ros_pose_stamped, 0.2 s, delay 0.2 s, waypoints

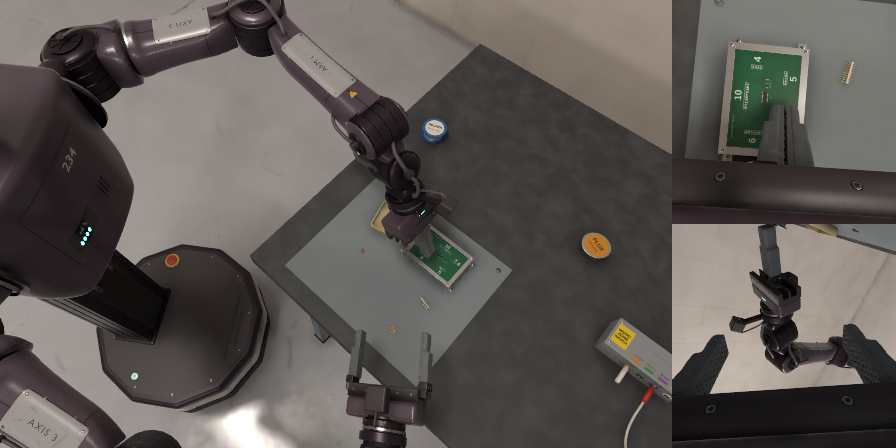R 636 -111 121, 0 100 1, -91 0 -42, 100. L 688 86 52, 40 -28 -87, -57 -82 1, 0. Camera 594 -269 859, -10 43 -90, 99 15 -3
right_pose: {position: {x: 0.6356, y: -0.1106, z: 0.1214}, orientation: {x: -0.595, y: 0.378, z: 0.381, w: 0.598}}
right_gripper: {position: 0.0999}
left_pose: {position: {x: 0.6882, y: 0.0862, z: 0.0520}, orientation: {x: 0.924, y: -0.286, z: 0.240, w: 0.077}}
left_gripper: {position: 0.0003}

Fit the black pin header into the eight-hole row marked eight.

right_pose: {position: {x: 0.6354, y: -0.1102, z: 0.1212}, orientation: {x: -0.591, y: 0.374, z: 0.386, w: 0.601}}
left_pose: {position: {x: 0.6883, y: 0.0857, z: 0.0444}, orientation: {x: 0.923, y: -0.288, z: 0.242, w: 0.076}}
left_gripper: {position: 0.0000}
